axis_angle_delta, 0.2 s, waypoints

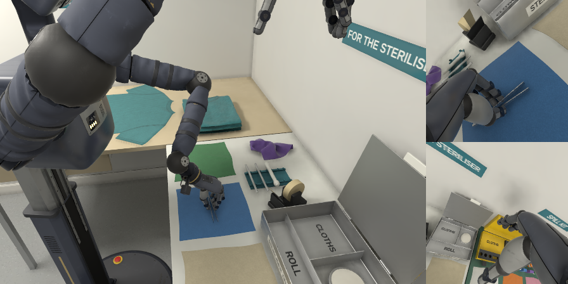R 596 -189 1512, 0 0 -100, 100 0 0, 96, tips 15 -12 123, 21 106 124, 4 106 125, -13 107 122, -28 104 102. L 440 36 866, 0 0 -100, -98 -18 0, 6, tips 15 -34 125, 21 -56 126, 4 -54 124, -13 -51 122, -27 -51 110. Base. Camera 496 -663 1611, -6 83 -56, 100 6 -1

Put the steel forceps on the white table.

right position: 0.0 0.0 0.0; thumb: 0.0 0.0 0.0
left position: 0.0 0.0 0.0; gripper: 0.0; thumb: 0.0 -0.3 -0.1; index: 0.0 0.3 -0.1; middle: 0.0 0.1 -0.1; ring: 0.0 0.2 -0.1; little: 0.0 0.0 0.0
base: 0.0 0.0 0.0
